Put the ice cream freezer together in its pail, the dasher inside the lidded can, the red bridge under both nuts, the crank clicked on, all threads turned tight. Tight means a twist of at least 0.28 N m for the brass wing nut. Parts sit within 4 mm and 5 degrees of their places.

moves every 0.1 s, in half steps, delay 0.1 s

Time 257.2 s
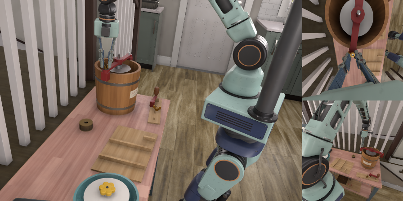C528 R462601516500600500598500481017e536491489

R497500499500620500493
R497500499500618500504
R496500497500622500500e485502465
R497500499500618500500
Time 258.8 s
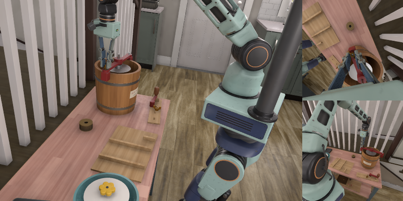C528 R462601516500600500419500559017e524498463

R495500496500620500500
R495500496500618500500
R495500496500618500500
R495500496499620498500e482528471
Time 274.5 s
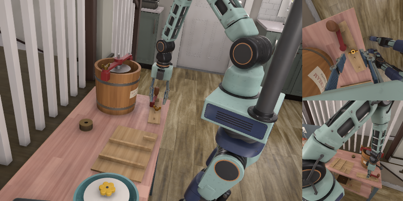C528 R527653540500600500598500478056e547501518

R499532498
R500526500
R498516501
hold
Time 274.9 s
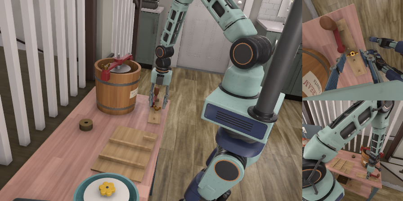C528 R527659540501600500598499479056e545505521

hold
R500498500501500502473
R500500500
hold
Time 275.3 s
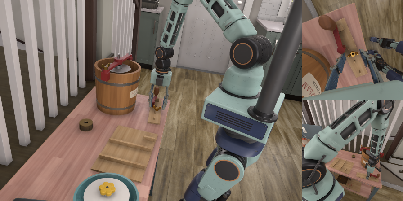C528 R527659540500600501598500479050e545505521

hold
hold
hold
hold
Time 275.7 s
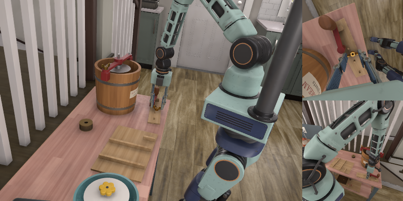C528 R527659540500600501598500479041e545505521

hold
R500484500
R500462500500498500500
R502430499499494498500
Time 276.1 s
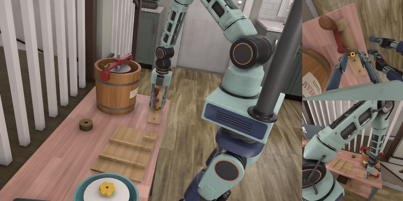C528 R527657540500600501598500479041e547502519

R500404500499486498500
R497386504500478500500
R494380506498470501500e562428450
R484386513497466499500
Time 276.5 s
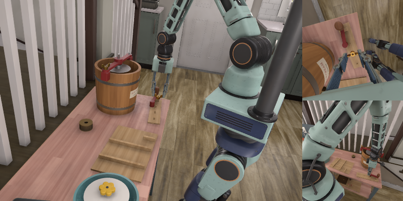C528 R526636541500600501600500491041e558486509

R469386523499464498500
R457394535499464498500
R446402543500464500500
R433412552500464500500
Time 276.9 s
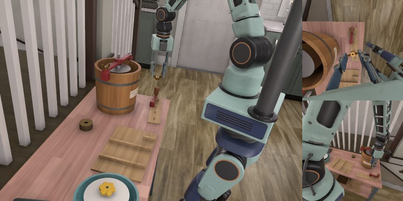C528 R519612546500600501598500517041e566479503

R425422559500464500500
R420432562500468500500
R417438565500470500500
R414442567501470502500
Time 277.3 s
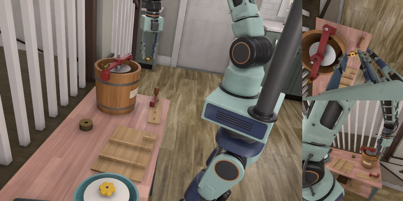C528 R503595559500600501591499541041e561484509

R415450566501470502500
R423472560501466502500
R435498551501466502500
R460520531501478502500
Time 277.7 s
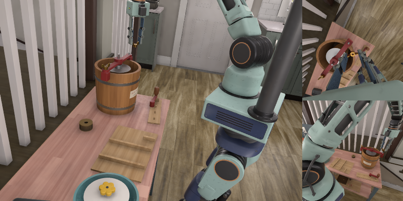C528 R486587572500600500578500562041e552497519

R485526510
R498518501501498502500
hold
hold
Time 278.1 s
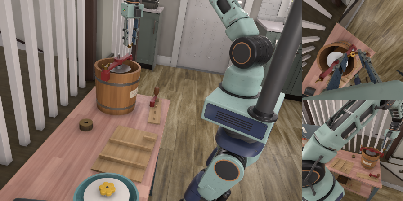C528 R483591575499600501574500567041e551500520

hold
hold
R500510500
R499520503
R499526503
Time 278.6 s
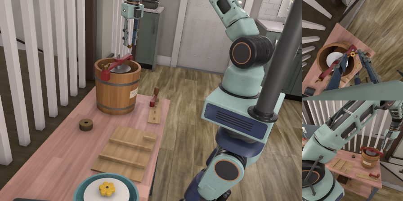C528 R483592575499600500574500567041e550501521

R499524503
R501524502502500499500
R500520500
R499516498
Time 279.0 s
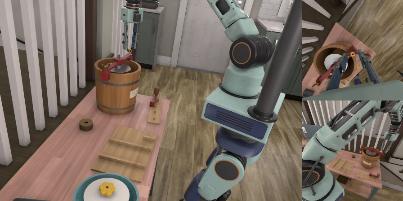C528 R483597575500600501574500567041e549502522

R500516500
hold
hold
R500508500500548500500
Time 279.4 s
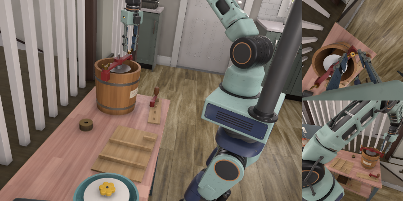C528 R483598575500600501574500567041e549502522

R500506500500596500500
R500506500500614500500
R499506498500616500500
R499506498500618500500e474502478
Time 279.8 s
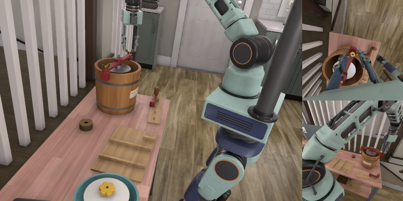C528 R483598575500600501600500507041e546502518

R499506498500616500500
R499506498500616500500
R498506496500616500500
R498506496500618500500
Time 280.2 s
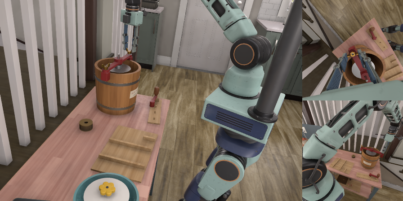C528 R483598575501600501571500430041e541502514

R498506496500618500500
R496506497500616500500
R496506497500616500500
R496504497501616502500
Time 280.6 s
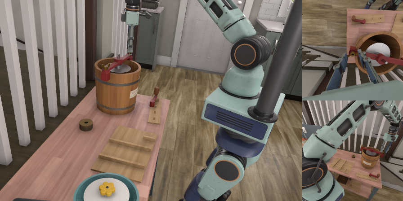C528 R484599575501600499493500400041e538503511

R496504497500618500500
R495504498500616500500e475508479
R495504498500616500500
R495504498500618500500
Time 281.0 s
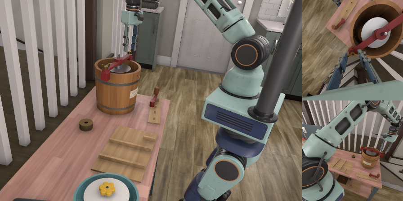C528 R484599575500600499420500440041e534504507

R495504498500618500500
R495504498500616500500
R495504498500616500500
R495504498500618500500
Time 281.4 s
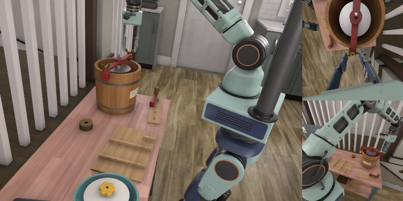C528 R483599575499600500403500523041e530505504

R496504500500614500500
R496504500500618500500
R496504500500616500500e474520482
R496504500498618501500
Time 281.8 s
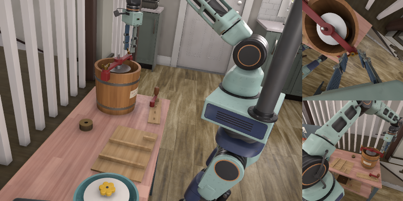C528 R483599575499600500453499588041e526508500

R497504499498616501500
R497504499498616501500
R496504497497616499500
R496504497497618499500
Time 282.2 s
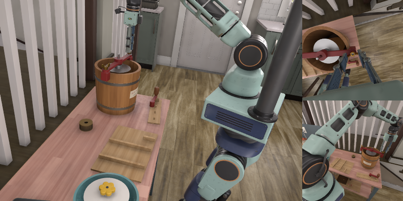C528 R483599575499600501536499593041e523511497

R496504497498610501500
R496504497498568501500
hold
R496504497498504501500
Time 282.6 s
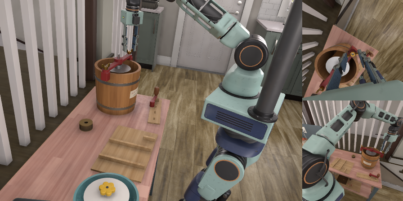C528 R483599575500600502584499554041e521513496

hold
R496504497498492501510
R497504495498452501500e502498504
R498504496497408499500
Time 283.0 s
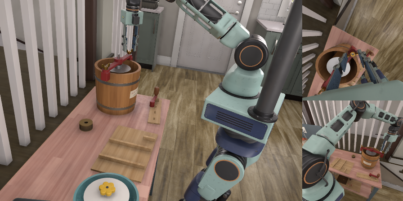C528 R483599575500600501581499559047e521513496

R500500500500384500500
R501500502500382500500
R502500499500380500500
R500502500500382500500
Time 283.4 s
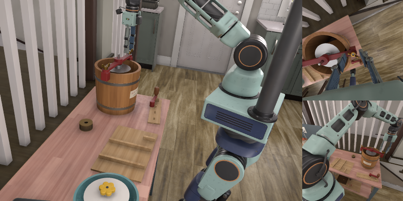C528 R483599575500600501510499599051e524510499

R500500500498382501500
R500502500500384500500
R500500500501382502500e515486510
R500502500500382500500
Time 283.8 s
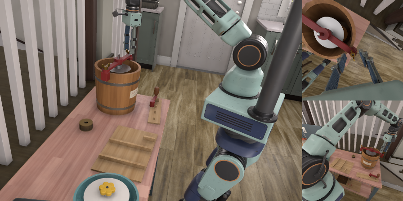C528 R483600575500600500430500572051e528507502

R500502500500382500500
R500502500500380500500
R500500500500382500500
R500500500500382500500
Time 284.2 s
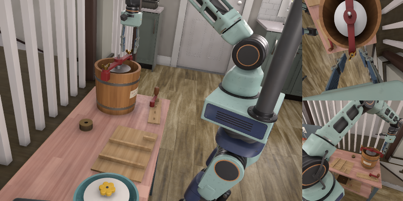C528 R483600575500600500400500491051e532504506

R500500500500384500500
R500502500498384501500
R500502500498382501500
R501502502500382500487
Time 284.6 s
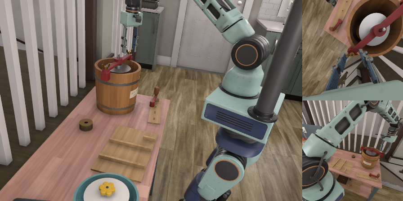C528 R483600575500600499443499418051e537503510

R500502500500382500500e513498511
R500500500500390500500
R500500500500430500500
R500500500500476500500
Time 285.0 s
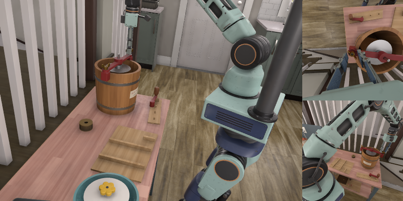C528 R483601575500600500521499402038e539503513

hold
hold
hold
hold
R500500500500548500474
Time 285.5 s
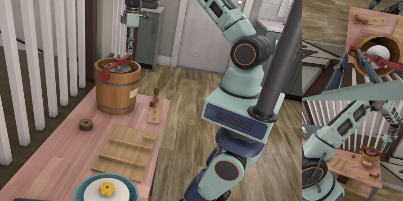C528 R483601575500600499525499403038e539503513

R500500500500598500500
R499500498500618500500
R500502500500618500500
R499502498500618500500
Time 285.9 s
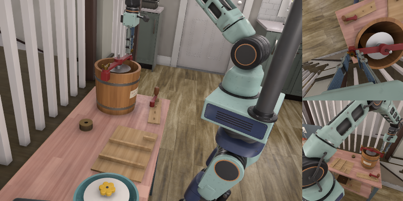C528 R483601575500600500459500409018e536503510

R498500496500618500500
R498500496500618500500
R496500497500618500493
R496500497500616500504
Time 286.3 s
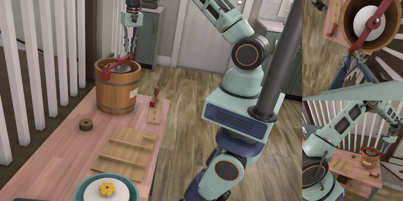C528 R483601575500600500403500475017e532505506

R496500497498616501500e475514479
R496500497498618501500
R496500497500620500500
R495502496500620500500
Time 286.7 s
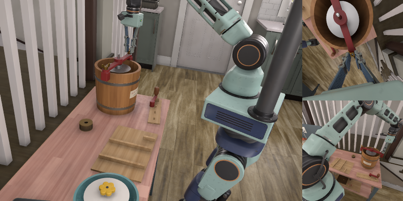C528 R484601575500600500419500558017e528507502

R495502496500616500500
R495502496499618498500
R495502498499618498500
R495502498500618500500
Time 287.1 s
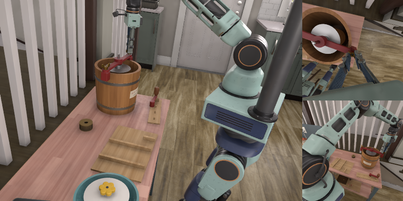C528 R484601575501600500493500600017e524511499

R495502498501616502500
R495502498500618500500
R495502498500610500500e482522487
R495502498500570500500
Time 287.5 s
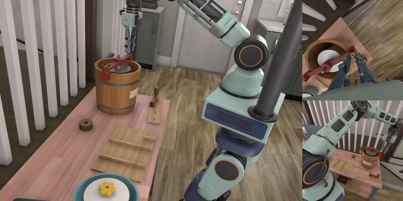C528 R484601575501600500571499570017e520514497

hold
hold
hold
R495502498501450502534
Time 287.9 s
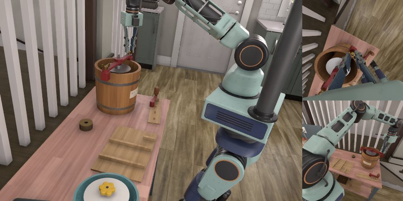C528 R484601575501600500585499553017e520515496

R496502497499400503500
R496500497498378501500
R501500502500378500500
R501498502501378502500
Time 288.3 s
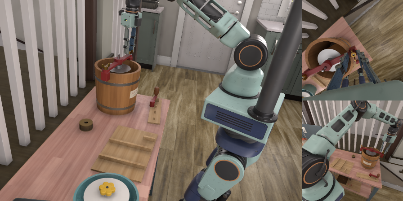C528 R483601575500600500531500595045e523511499

R502500499501380502500e515484510
R500500500500380500500
R500500500500380500500
R498500501500378500500
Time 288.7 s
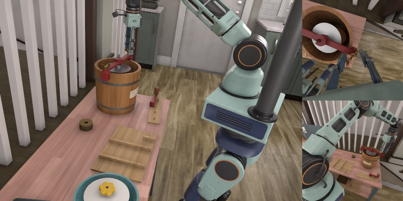C528 R483601575500600500445500583051e527508502

R501498502501380502500
R500500500501380502500
R502500499500382500500
R500500500500382500500
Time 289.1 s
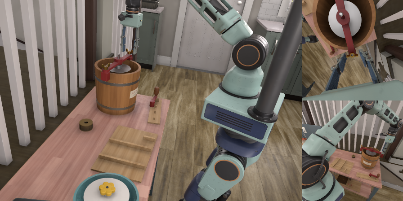C528 R483601575499600500400499509051e531505505

R500500500500378500500
R500500500500378500500e515494515
R500500500500380500500
R500500500500382500500
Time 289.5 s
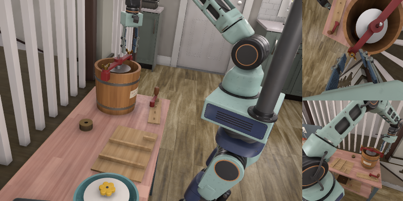C528 R483601575500600500431500428051e535504509

R501500502500380500500
R501500502500380500500
R500500500500382500500
R500500500500380500500
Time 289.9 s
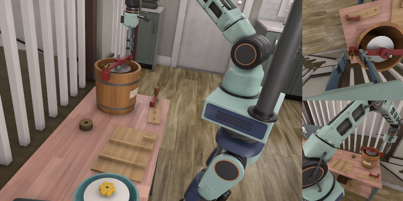C528 R483601575500600500513500401051e539503513

R502500499500380500500
R500500500500380500500
R500500500500380500500
R500500500500378500500e515502515
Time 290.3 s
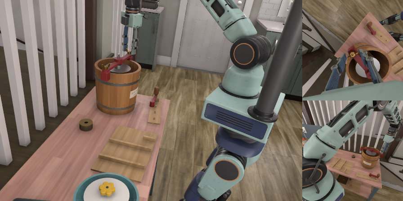C528 R483601575500600500586500449051e544502517

R500500500500382500487
R500500500500380500500
R501500502500386500500
R501500502500430500500
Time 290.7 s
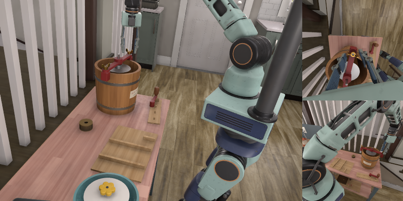C528 R483601575500600501594500534039e547503521

R500500500500474500500
hold
hold
hold
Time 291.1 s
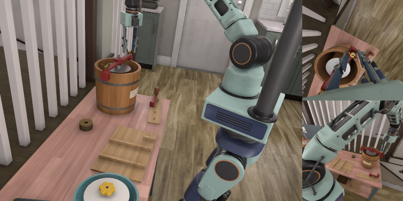C528 R483601575500600501585499553038e548503521

hold
R500500500500550500474
R500500500500600500500
R499500498500620500500
R499500498500618500500
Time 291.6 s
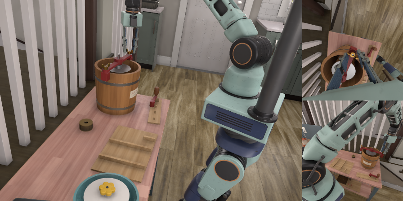C528 R483601575500600500600499509026e545503519

R497500499500620500500
R497498499500622500500
R497498499500620500500
R497498499500622500493e476500477
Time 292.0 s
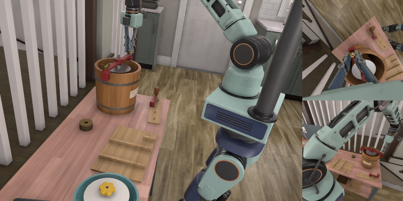C528 R483601575500600500569499428017e542503515

R497498499500620500504
R497498499500620500500
R497498499500622500500
R496498497500622500500
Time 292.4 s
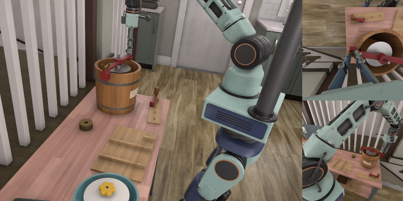C528 R483601575500600499487499401017e537503511

R496498497500620500500
R496498497500618500500
R496500497500620500500
R496500497500622500500
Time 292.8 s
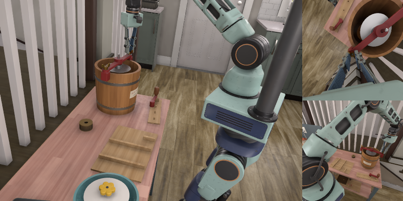C528 R483601575500600500415500448017e533504507

R496500497500622500500e476512477
R496500497500622500500
R496500497500618500500
R496500497500620500500
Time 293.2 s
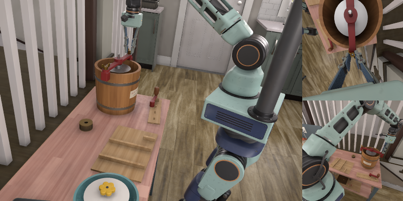C528 R483601575500600500406500535017e529507503

R496500497500620500500
R496500497500622500500
R496500497500622500500
R496500497500620500500
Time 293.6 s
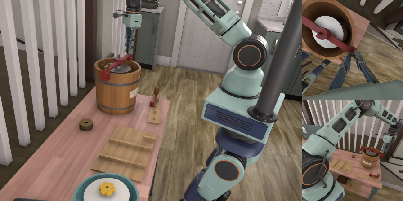C528 R484601575500600500469500595017e525509500

R496500497500620500500e478520485
R496500497500622500500
R496500497500618500500
R496500497500614500500
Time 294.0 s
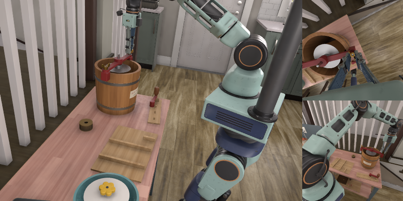C528 R484601575500600501554499584017e521513497

R496500497500572500500
R496500497498526501500
hold
hold
